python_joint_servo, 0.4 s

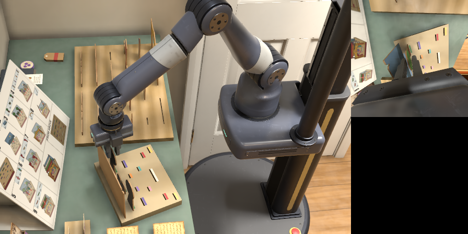R joints -21 46 74 0 60 -87, 546 186 114, 0 0 -100, -95 -31 0, 16. Torso joints 498. Base. Camera 561 1105 1283, -14 -66 -74, -99 14 6
arm.servo_j([-0.365, 0.800, 1.283, 0.001, 1.055, -1.516])
arm.gripper.move(0.016)
torso.move(0.498)
base.move(0.000, 0.000, 0.000)

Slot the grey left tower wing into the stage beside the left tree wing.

arm.servo_j([-0.328, 0.685, 1.307, 0.000, 1.148, -1.545])
arm.gripper.move(0.022)
